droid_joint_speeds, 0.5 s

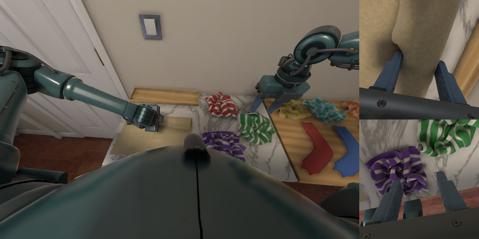R joints 122 56 -124 115 -76 77 -128, 407 -257 1052, -1 0 -100, 0 -100 0, 49. L joints 90 37 -127 120 -146 63 17, 439 151 882, 52 0 -86, 86 2 52, 47. Torso joints 460. Base. Head 6 54. Camera 102 7 1377, 58 6 -81, 10 -100 0

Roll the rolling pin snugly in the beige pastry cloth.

[0.01, 0.00, 0.00, 0.00, 0.01, 0.01, 0.00, 0.55, 0.08, -0.09, 0.01, -0.30, 0.31, -0.23, -0.24, 0.62, -0.003, 0.000, 0.000, 0.000, 0.00, 0.00]
